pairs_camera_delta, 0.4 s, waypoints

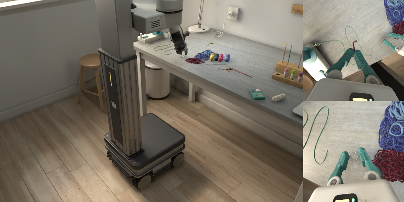R 199 -309 1713, 28 28 92, 92 19 -34, 23. L 127 -514 1789, 36 79 49, -4 54 -84, 0. Camera 1456, -3 -84 -54

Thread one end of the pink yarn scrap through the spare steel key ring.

R: position x=+0 y=+3 z=+2 rotation rx=+0.0 ry=+0.1 rz=+0.1 | L: position x=+1 y=+0 z=-1 grip=+1
